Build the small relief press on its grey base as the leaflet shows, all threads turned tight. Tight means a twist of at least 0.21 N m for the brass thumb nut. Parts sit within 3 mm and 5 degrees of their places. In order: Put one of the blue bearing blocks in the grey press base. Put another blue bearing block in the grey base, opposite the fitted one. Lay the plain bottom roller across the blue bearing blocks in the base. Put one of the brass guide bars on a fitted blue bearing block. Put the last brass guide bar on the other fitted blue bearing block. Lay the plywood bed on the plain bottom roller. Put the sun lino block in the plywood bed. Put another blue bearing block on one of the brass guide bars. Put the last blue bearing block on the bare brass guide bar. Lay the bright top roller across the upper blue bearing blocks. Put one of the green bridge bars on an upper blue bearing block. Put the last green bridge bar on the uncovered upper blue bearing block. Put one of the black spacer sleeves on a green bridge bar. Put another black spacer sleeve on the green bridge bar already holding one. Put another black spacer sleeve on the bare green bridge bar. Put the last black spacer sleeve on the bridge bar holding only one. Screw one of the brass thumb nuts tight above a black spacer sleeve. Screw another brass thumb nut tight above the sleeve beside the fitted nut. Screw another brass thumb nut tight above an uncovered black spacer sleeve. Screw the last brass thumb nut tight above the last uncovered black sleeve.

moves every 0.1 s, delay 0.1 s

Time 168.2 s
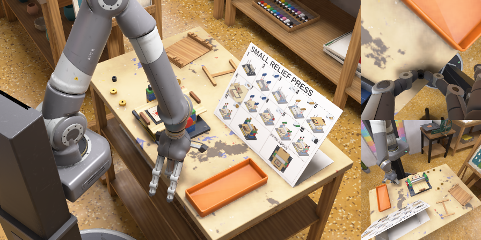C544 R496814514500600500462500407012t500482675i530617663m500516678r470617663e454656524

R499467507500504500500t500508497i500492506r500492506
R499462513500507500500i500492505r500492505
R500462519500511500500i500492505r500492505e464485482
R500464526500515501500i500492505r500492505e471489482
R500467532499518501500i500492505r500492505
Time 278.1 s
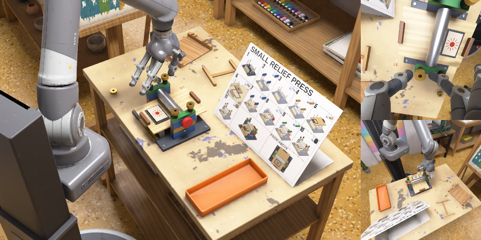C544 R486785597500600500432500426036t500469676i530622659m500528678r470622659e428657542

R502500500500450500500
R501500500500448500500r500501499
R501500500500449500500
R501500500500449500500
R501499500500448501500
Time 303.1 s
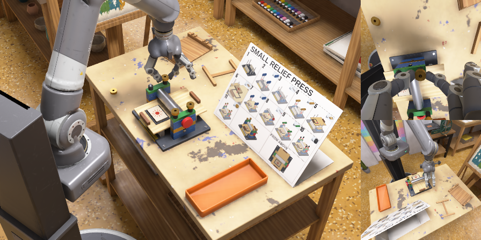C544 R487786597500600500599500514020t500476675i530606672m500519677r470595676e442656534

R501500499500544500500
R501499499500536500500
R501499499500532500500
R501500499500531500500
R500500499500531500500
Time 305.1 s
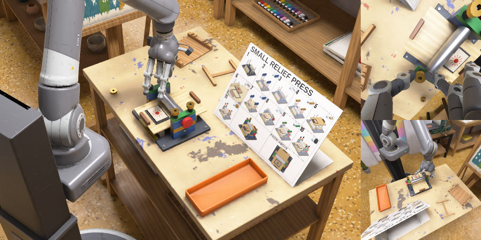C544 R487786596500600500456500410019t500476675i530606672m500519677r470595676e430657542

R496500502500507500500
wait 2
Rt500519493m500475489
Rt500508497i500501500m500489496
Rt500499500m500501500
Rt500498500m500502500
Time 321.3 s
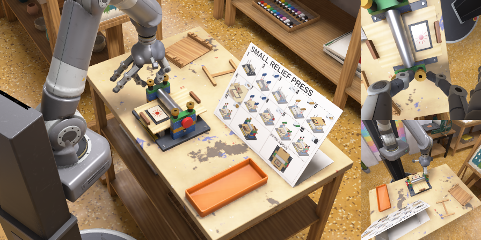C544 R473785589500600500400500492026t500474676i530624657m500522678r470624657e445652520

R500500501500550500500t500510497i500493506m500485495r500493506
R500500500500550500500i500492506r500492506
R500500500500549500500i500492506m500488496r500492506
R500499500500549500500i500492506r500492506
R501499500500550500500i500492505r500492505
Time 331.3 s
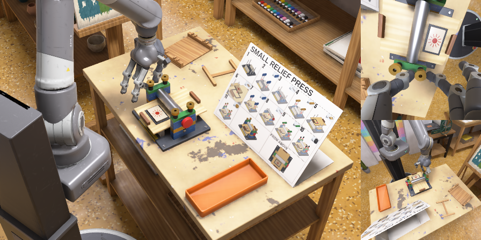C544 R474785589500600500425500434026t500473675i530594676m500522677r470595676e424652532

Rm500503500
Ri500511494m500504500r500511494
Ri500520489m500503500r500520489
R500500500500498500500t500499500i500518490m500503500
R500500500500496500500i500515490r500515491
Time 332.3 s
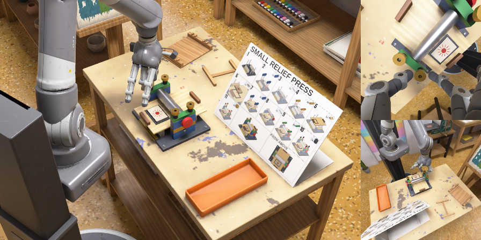C544 R474785589500600500476500403035t500470676i530623658m500528678r470624658e427652531

R501500500500451500500
R501500500500450500500
R500500500500451501500
R500499500500451501500r500500499
R501499501500451500500
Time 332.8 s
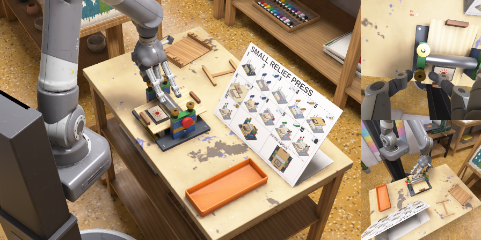C544 R474785589500600500573500432035t500470676i530625657m500528678r470624658e431651528

R501500501500451500500r500501499
R500500501500451500500r500505496
R500500500500451500500r500505496
R500500500500451500500r500503497
R499500501500450501500
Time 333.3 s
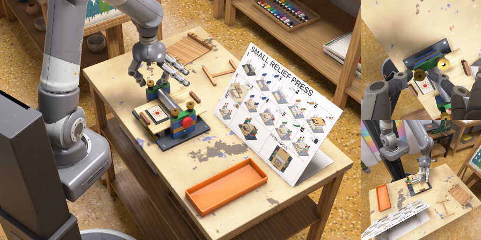C544 R474785590500600500598500522035t500470676i530625657m500528678r470625657e435651526

R500500501500451501500
R500500501500451500500r500503497
R499500501500451500500m500503501
R499500500500451500500
R500500500500451500500m500501501
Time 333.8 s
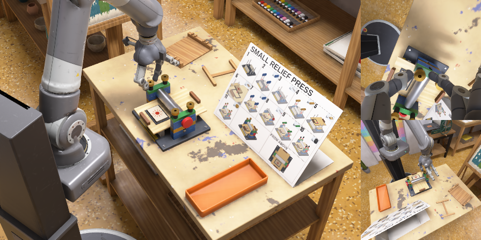C544 R474785590500600500546500589035t500470676i530625657m500528678r470622659e437651525

R500500500500451500500
R499500500500451500500r500503497
R499500499500451500500
R500500499500451500500
R500500499500451500500
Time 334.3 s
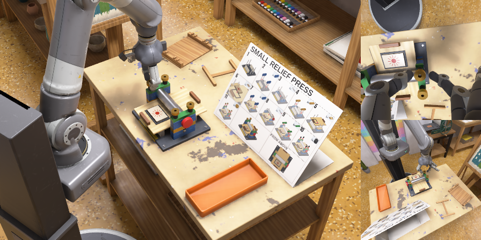C544 R473785590500600500453500588036t500470676i530625657m500529678r470622659e440651523

R499500499500451500500
R499500499500451500500t500504501m500494500r500502498
R500500499499450500500
R500500500499451500500t500504500m500494500
R500500500500451500500t500501500m500498500r500503497
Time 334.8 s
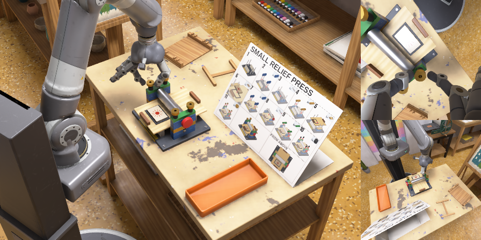C544 R473785589500600500401500511029t500472676i530625657m500524678r470621660e444652521

R500500499500461500500t500505499i500499501m500494498r500502498
R500500500500498500500t500508497i500495504m500489496r500499501
R500500501500534500500t500511497i500491507m500485495r500495504
R500500501500548500500t500510497i500492507r500492506
R500499501500550500500i500492506r500492506
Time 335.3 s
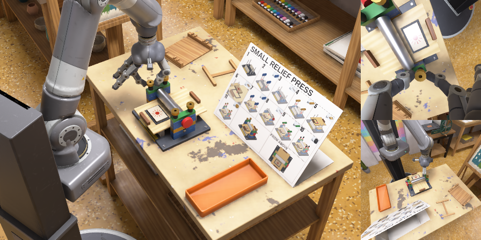C544 R473786589500600500401500513021t500476676i530617663m500520677r470616664e444652521

R500499501500550500500i500492506r500492506
R500500501500550500500t500508497i500492506m500488496r500492505
R500500501500550500500i500492505m500489496r500494504
R501499501500549500500t500507498i500493504m500490497r500498501
R501499501500549499500i500497502r500496502
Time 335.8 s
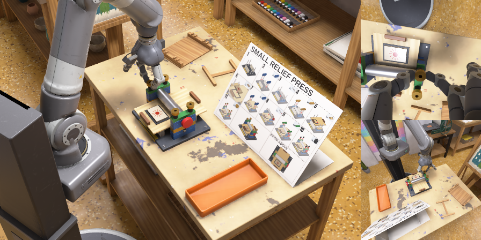C544 R473785590499600500455500589021t500475676i530606671m500520677r470606671e441651523

R501500501500549499500i500496502m500491497r500497502
R501500500500550500500i500495502r500496502
R501500500500549500500t500507498i500497501m500492497r500496502
R501500500500549500500i500497502r500498501
R501500500500550500500t500506498i500495502m500493498r500497501
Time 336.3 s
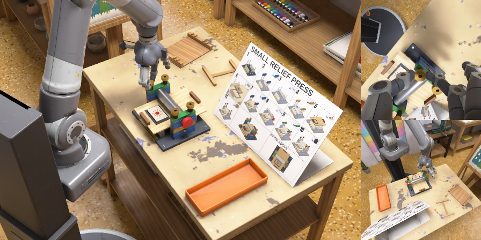C544 R474786590500600500548500588022t500475676i530601673m500520677r470601674e438651525

R502500500500549500500i500495502
R501500499500549500500i500498501
R501500499500550500500i500498501r500497501
R501500499500549500500t500507498r500496502
R501500499500549499500
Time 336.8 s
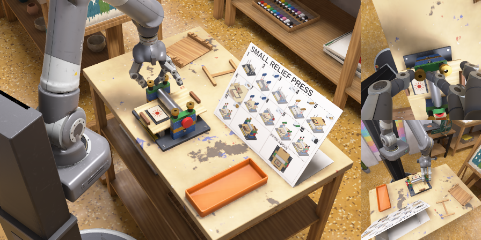C544 R474786590499600500598501519022t500475676i530597676m500520678r470598675e435651527

R500500499500550499500
R500500499500549500500
R500500499500549500500
R500500499500549500500
R500500499500549500500t500506498m500494498
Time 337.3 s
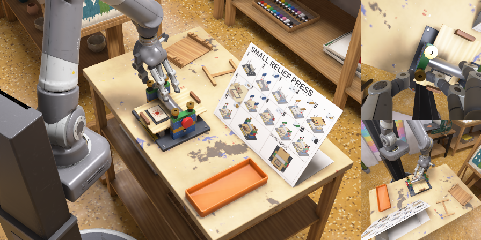C544 R474786589500600500565500424022t500475676i530595676m500520678r470595677e431651529

R500500499500550500500i500501499r500501499
R499500499500550500500m500495498
R499500500500549500500i500502499r500502499
R499500500500549500500
R499500500500550500500t500503499i500501500m500497499r500501500
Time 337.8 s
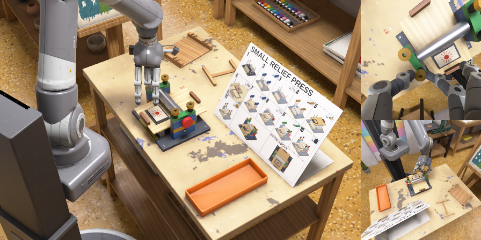C544 R474786589500600500483500401022t500475676i530596675m500520678r470596676e427652531

R499500500500551500500t500499500i500499501m500499500r500499501
R500500500500541500500t500498500m500501500
R500500500500520500500t500497500m500503500
R500500500500505500500t500496500i500499500m500504500r500499500
Rt500495500i500508496m500506500r500508496
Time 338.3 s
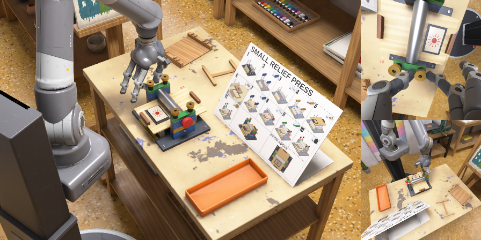C544 R473786589500600500425500434028t500472676i530596676m500523678r470596676e424652533

Rt500497500i500516491r500515491
Ri500518489m500504500r500521487
R500500500500499500500i500516490r500519487
R500500500500497500500i500514489r500514489
R500500500500487500500i500511492r500509493
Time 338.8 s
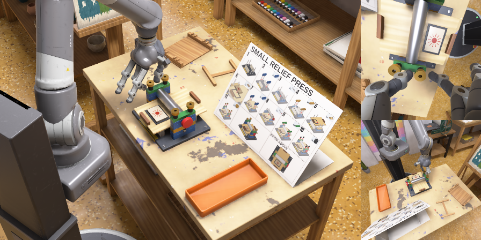C544 R473786589500600500426500433036t500469676i530615665m500528678r470617663e424652533

R501499499500468500500i500507494
R501499499500454500500r500503498
R501500500500451500500
R501500500500451500500i500501499
R501500500500451500500
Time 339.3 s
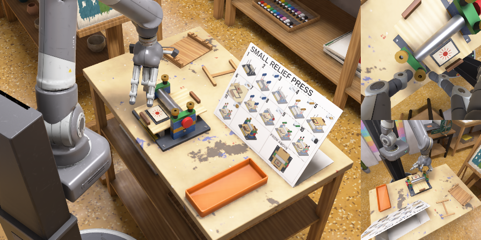C544 R474786589500600500499500400036t500469676i530624657m500528678r470624658e428652531

R501500500500451500500r500501499
R500500500500451500500
R500500500500451500500
R501500500500451500500
R501500501500450500500
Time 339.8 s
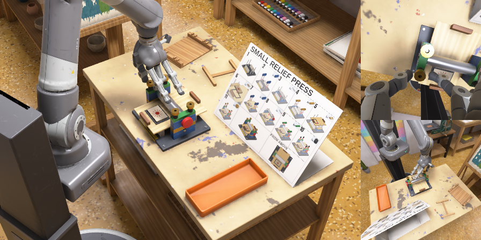C544 R474786589500600500582500442036t500469676i530625657m500528678r470623658e431651528

R500500501500450500500
R500499501500451501500
R500499500500451501500
R500500500500451500500
R499500501500451500500
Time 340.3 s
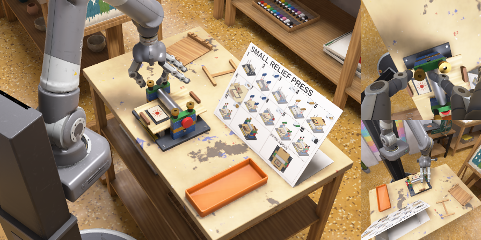C544 R474786590500600500594500535036t500469676i530625657m500528678r470623658e435651527

R499500501500451500500
R500501502500451500500
R500501500500451500500
R500499500500451500500
R499499500500451500500
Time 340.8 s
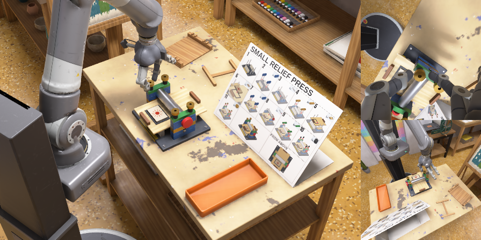C544 R474786590500600500524500597036t500469676i530625657m500528678r470623658e438651525

R499500500500451500500
R500500499500451500500
R500500499499450500500
R499500500499451500500
R499500500500451500500
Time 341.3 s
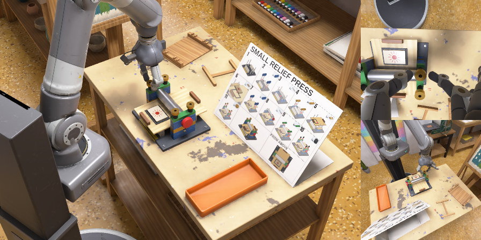C544 R473786590500600500434500575036t500469676i530625657m500528678r470623658e441651523

R500500499500451500500t500506500m500495500
R500500499500451500500t500505500m500496500
R500501499500451500500t500508498i500497503m500490497r500499500
R500501499500451500500t500505500i500501500m500496500r500501499
R500500499500452500500t500499500m500497501r500502498
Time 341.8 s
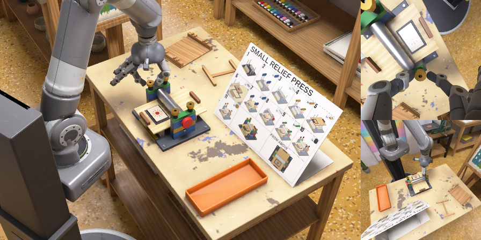C544 R473786589500600500401500488023t500475675i530624658m500521676r470620661e445652520

R500499500500468500500t500504499i500500499m500496500r500504497
R499500500500489500500t500512495i500496503m500482493r500500499
R500500500500498500500t500521492i500493506m500471486r500495504
Rt500522491i500493506m500470485r500492506
Rt500523491i500494505m500470485r500492506
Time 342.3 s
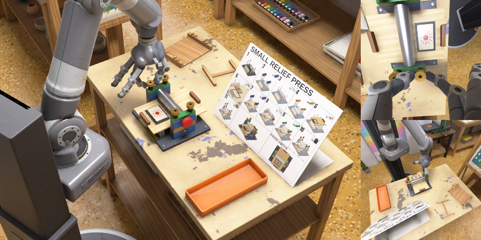C544 R473786589500600500409500460021t500476675i530616664m500520677r470619661e446652519

Ri500495504r500492506
Ri500495503r500492505
Ri500497502r500492505
R499498500i500498501r500492505
Ri500495503r500492505
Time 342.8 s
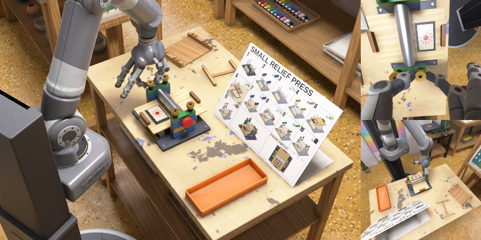C544 R473786589500600500408500460020t500477675i530609670m500520677r470606670e446652519

Ri500496503r500492505
Ri500495503r500493503
hold
R499498500500508500500i500501499r500497501
R499498500500528500500i500500499m500469485r500497501
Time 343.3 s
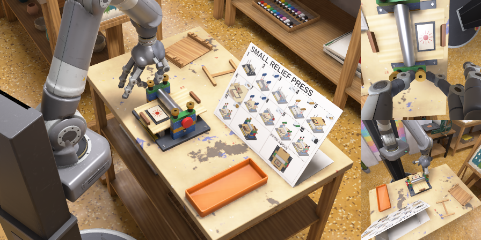C544 R473786589500600500406500465020t500477675i530603673m500520677r470597675e446652520

R499498501500544500500i500499500
R499498501500549500500i500496502
R500498501500549500500i500494503
R500498501500549500500
R500498501500550500500
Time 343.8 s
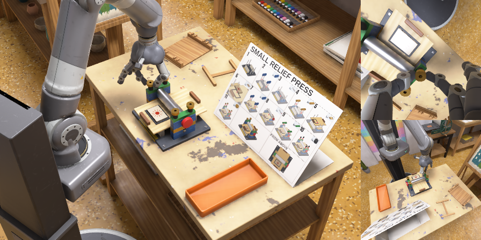C544 R473786589500600500410500544020t500477675i530599674m500520677r470594676e443652521

R500498501500550500500i500497501
R500498501500549500500
R501498501500549500500
R501498501500549500500
R501498501500549500500
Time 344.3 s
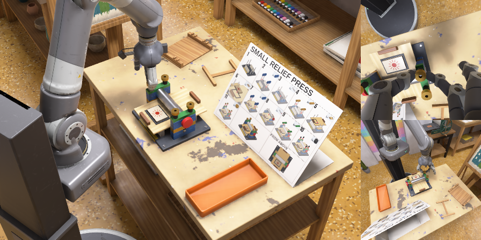C544 R474786590499600500495500600020t500477675i530595676m500520677r470594676e439651524

R501498501500549499500
R501498500500549499500
R502498500500549500500
R502498500500549500500
R502498499500550500500
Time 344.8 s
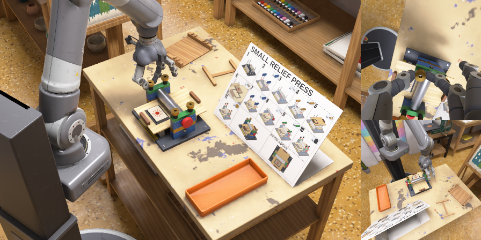C544 R474786590500600500579500561020t500476675i530595676m500519677r470594676e436651526

R501498499500549500500
R501498499500549500500
R501498499500546500500
R501498499500538499500
R501498499500533499500
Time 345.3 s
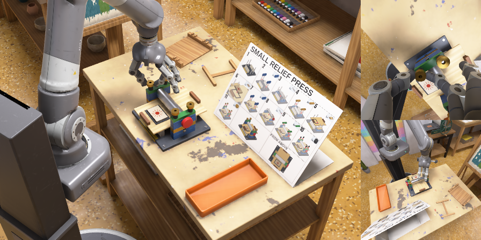C544 R474786590500600500597500477020t500476675i530595676m500519677r470594676e433651528

R501498499500531500500
R501498499500531500500
R500498498500531500500
R500498498500531500500
R500498499500531500500
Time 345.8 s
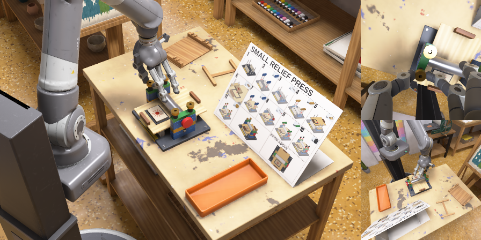C544 R474786589500600500566500425020t500476675i530595676m500519677r470594676e430651529

R500498499500531500500
R500498499500531500500
R500499499500531500500
R500499499500532500500
R499499499500532500500e498500499
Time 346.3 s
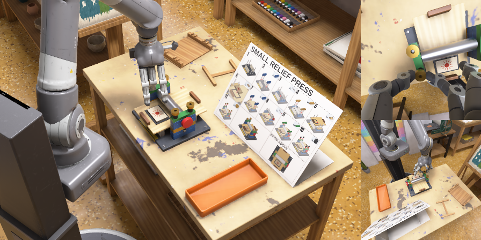C544 R474786589500600500512500401020t500477675i530595676m500519677r470594676e428652530

R499499499500531500500
R500499499500532500500
R499499499500532500500
R500499499500526500500
R500499499500514500500
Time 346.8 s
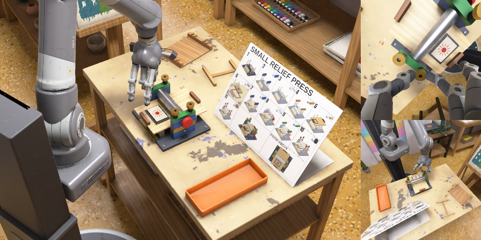C544 R474786589500600500457500410021t500476675i530595676m500520677r470594676e426652531

hold
hold
Rt500518494i500499500m500475489
R498500500t500507498m500490497
Rt500499500i500501500m500501500
Rt500498500i500501500m500502500
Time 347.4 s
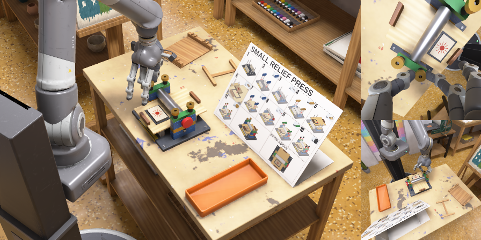C544 R474786589501600500454500411022t500475676i530594676m500520677r470594676e426652531

Rt500497500m500503500
R499498499t500497500m500503500
R500489499t500497500m500503500
R501479499t500497499i500502499m500503500r500502499
R503472497t500489499i500515492m500512500r500514493
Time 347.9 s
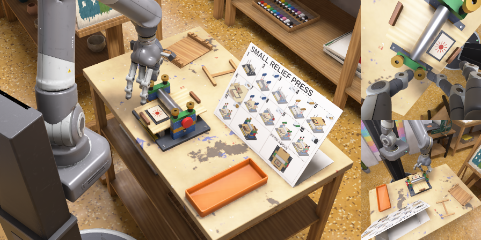C544 R474782589500600500453500412031t500471676i530596676m500525677r470594676e425650528

R505469495t500487500i500519489m500515501r500520489
R506466493i500522486r500517490
R507464491i500515489r500515489
R508464490i500510492m500503500r500512491
R509465490i500505496
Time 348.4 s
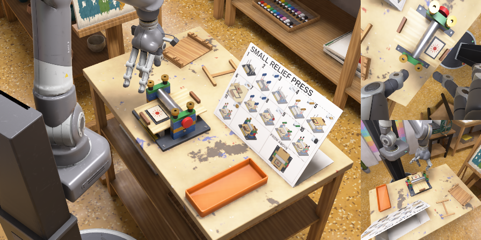C544 R477764585501600501453501412058t500458676i530620661m500539678r470616663e424646514

R508469492i500505496r500506496
R506474493
R504481495
R503487497
R502494498i500502498r500502498
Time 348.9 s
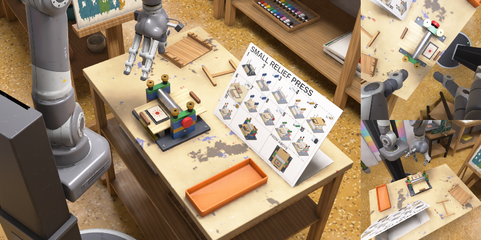C544 R480750581500600500453501412059t500458676i530623658m500540678r470623658e424645507

Rr500502498
R500500500
hold
Rr500503497
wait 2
R501501501
hold
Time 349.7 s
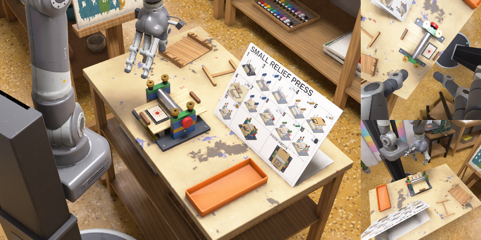C544 R480748581500600500453500411059t500458676i530623659m500540678r470622659e424645507

R500500500
hold
hold
R501492502
R502488505500498500500t500504500i500502498m500496500r500502498
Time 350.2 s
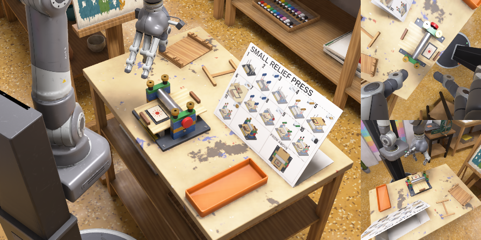C544 R480747581500600500453500412059t500458676i530623659m500540678r470622659e424645507

R504504510500491500500t500512500m500488500
R506526514500483500500t500506499i500501499m500491498r500501499
R507537517500477500500t500502500i500502498m500498500r500503497
R506538516500473500500t500502500i500503497m500499500
R506537515501472500500t500510498i500501499m500487497r500501499
